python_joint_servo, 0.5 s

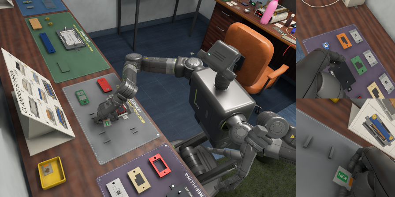R joints 89 35 -70 108 50 -91 65, 568 -119 863, 0 0 -100, 100 1 0, 26, tips 16 18 106, 16 75 108, 6 44 74, -10 40 66, -21 39 60. L joints 66 127 0 140 117 -83 144, 307 323 1105, 68 -38 -63, -11 -90 42, 96, tips 15 12 123, 21 -106 124, 4 -106 125, -13 -107 122, -28 -104 102. Torso joints 165. Base. Camera 686 521 1746, -31 -61 -73, -94 33 11
right.servo_j([1.556, 0.612, -1.223, 1.884, 0.869, -1.586, 1.128])
right.gripper.move(0.026)
right.move_thumb(0.016, 0.018, 0.106)
right.move_index(0.016, 0.075, 0.108)
right.move_middle(0.006, 0.044, 0.074)
right.move_ring(-0.010, 0.040, 0.066)
right.move_little(-0.021, 0.039, 0.060)
left.servo_j([1.148, 2.222, 0.005, 2.440, 2.044, -1.449, 2.521])
left.gripper.move(0.096)
left.move_thumb(0.015, 0.012, 0.123)
left.move_index(0.021, -0.106, 0.124)
left.move_middle(0.004, -0.106, 0.125)
left.move_ring(-0.013, -0.107, 0.122)
left.move_little(-0.028, -0.104, 0.102)
torso.move(0.165)
base.move(0.000, 0.000, 0.000)

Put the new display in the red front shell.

right.servo_j([1.550, 0.613, -1.226, 1.886, 0.861, -1.581, 1.130])
right.gripper.move(0.020)
right.move_thumb(0.016, 0.022, 0.106)
right.move_index(0.017, 0.070, 0.108)
right.move_little(-0.021, 0.039, 0.059)
